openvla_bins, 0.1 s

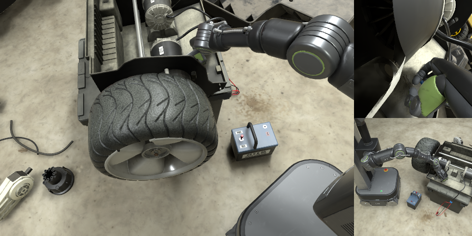R 81 -203 958, 22 50 84, -24 -80 54, 3, tips 19 36 96, 22 61 96, 7 50 64, -12 46 58, -25 44 53. Camera 1119, -10 -47 -88

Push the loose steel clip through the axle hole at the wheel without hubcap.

128 128 127 128 128 128 0 128 128 128 128 128 128 128 128 128 128 128 128 128 128 128
